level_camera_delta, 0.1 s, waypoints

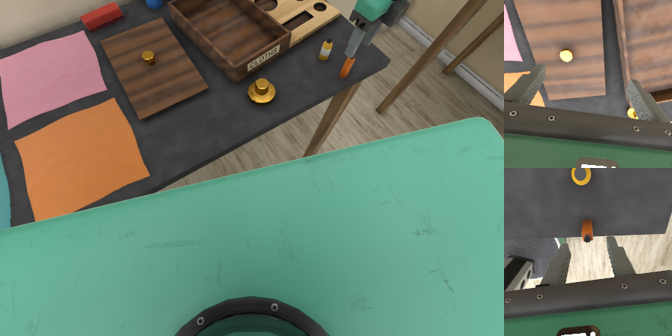R 250 392 457, -1 100 0, 77 0 63, 49. L -236 284 537, 0 100 0, 97 0 25, 110. Base. Head -14 69. Camera 492, 0 93 36, 100 0 0

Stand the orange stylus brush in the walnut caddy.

R500506500500502500500 L500500500500500500500 E500497
